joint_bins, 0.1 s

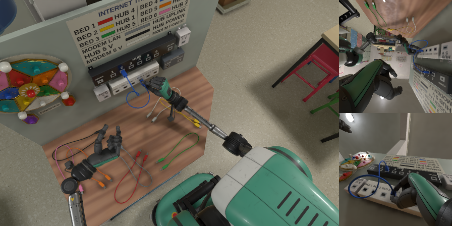R joints 43 6 -25 71 -5 35 30, 688 4 219, 78 62 4, -4 -2 100, 0, tips 16 37 124, 17 58 126, 7 45 63, -11 43 56, -22 42 51. L joints 26 76 -6 106 -18 57 -33, 521 236 349, 61 -65 46, 33 73 60, 17, tips 15 -25 124, 15 -69 125, 6 -43 74, -10 -40 66, -21 -39 59. Torso joints 192. Base. Camera 237 261 1099, 28 -29 -92, -55 -83 9

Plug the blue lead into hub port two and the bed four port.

129 128 128 127 128 128 128 0 129 134 123 129 123 123 128 128 128 128 128 128 128 128 128 128 128 128 128 128 128 128 45 128 128 128 128 128 128 128 128 128 128 128 128 128 128 128 128 128 128 128
